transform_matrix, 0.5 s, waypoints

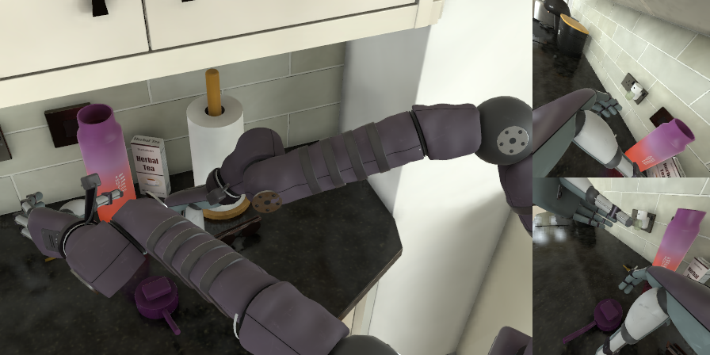R 705 102 110, -5 48 -87, 100 9 0, 104, tips 15 -18 140, 24 101 140, 6 102 141, -9 32 70, -22 32 63. L 837 169 242, 48 -77 -43, -82 -56 10, 114, tips 15 23 138, 21 -108 141, 4 -108 140, -13 -109 136, -28 -110 119. Camera 193 578 934, 41 -61 -68, -83 -56 0
right matrix: -0.077 0.996 -0.048 0.705 0.871 0.090 0.483 0.102 0.486 -0.004 -0.874 0.110; gripper: 0.104; thumb: 0.015 -0.018 0.140; index: 0.024 0.101 0.140; middle: 0.006 0.102 0.141; ring: -0.009 0.032 0.070; little: -0.022 0.032 0.063
left matrix: 0.313 -0.822 0.475 0.837 -0.307 -0.561 -0.769 0.169 0.899 0.095 -0.428 0.242; gripper: 0.114; thumb: 0.015 0.023 0.138; index: 0.021 -0.108 0.141; middle: 0.004 -0.108 0.140; ring: -0.013 -0.109 0.136; little: -0.028 -0.110 0.119

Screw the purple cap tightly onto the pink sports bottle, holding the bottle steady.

right matrix: -0.126 0.990 -0.064 0.741 0.877 0.141 0.460 0.125 0.464 0.001 -0.886 0.073
left matrix: 0.217 -0.843 0.492 0.879 -0.333 -0.538 -0.775 0.175 0.918 0.004 -0.397 0.197; thumb: 0.015 0.024 0.138; index: 0.021 -0.107 0.141; little: -0.028 -0.109 0.119
